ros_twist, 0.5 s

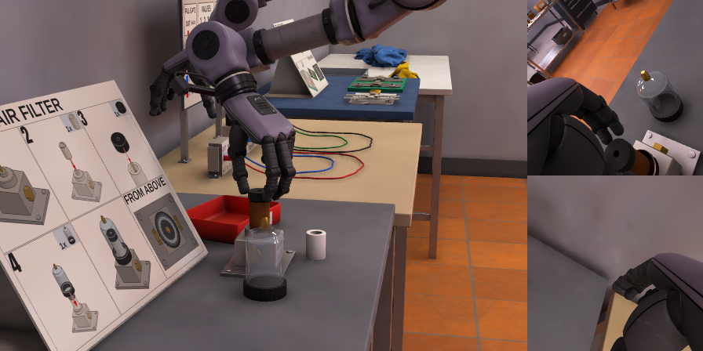R 621 46 174, 0 0 -100, 100 0 0, 96, tips 15 -12 123, 26 105 124, 5 106 125, -16 106 122, -40 102 103. L 355 360 117, 0 0 -100, 91 -41 0, 40, tips 15 -20 124, 23 -75 125, 5 -74 125, -11 -40 62, -27 -38 56. Base. Camera -59 1464 410, 33 -91 -23, -94 -34 0

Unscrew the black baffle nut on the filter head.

right_twist: {linear: {x: 0.000, y: 0.000, z: 0.000}, angular: {x: 0.00, y: 0.00, z: 0.00}}
right_gripper: {position: 0.096}
right_thumb: {thumb_x: 0.000, thumb_y: 0.000, thumb_z: 0.000}
right_index: {index_x: 0.000, index_y: 0.000, index_z: 0.000}
right_middle: {middle_x: 0.000, middle_y: 0.000, middle_z: 0.000}
right_ring: {ring_x: 0.000, ring_y: 0.000, ring_z: 0.000}
right_little: {little_x: 0.000, little_y: 0.000, little_z: 0.000}
left_twist: {linear: {x: 0.003, y: -0.003, z: 0.001}, angular: {x: 0.01, y: 0.00, z: -2.03}}
left_gripper: {position: 0.040}
left_thumb: {thumb_x: 0.000, thumb_y: 0.000, thumb_z: 0.000}
left_index: {index_x: 0.000, index_y: 0.000, index_z: 0.000}
left_middle: {middle_x: 0.000, middle_y: 0.000, middle_z: 0.000}
left_ring: {ring_x: 0.000, ring_y: -0.001, ring_z: 0.003}
left_little: {little_x: -0.001, little_y: -0.001, little_z: 0.003}
cmd_vel: {linear: {x: 0.000, y: 0.000}, angular: {z: 0.000}}
